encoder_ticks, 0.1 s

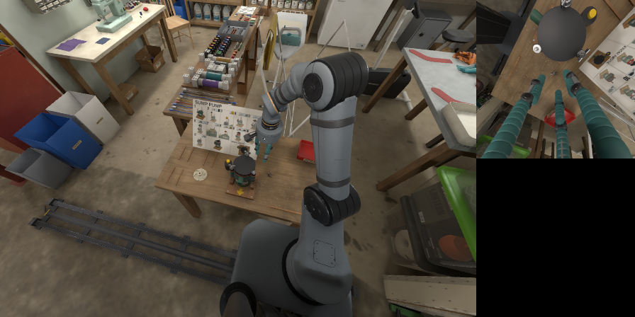R joints 2 -39 26 118 -11 42 37, 473 186 249, -1 0 -100, 18 98 -1, 45. Torso joints 915. Base. Head 15 57. Camera 8 185 915, 52 14 -84, 25 -97 0
2076,1599,2349,3392,1925,2521,2466,45,915,0,0,2048,2213,2700

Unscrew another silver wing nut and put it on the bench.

1986,1622,2336,3402,1929,2525,2846,45,915,0,0,2048,2213,2700
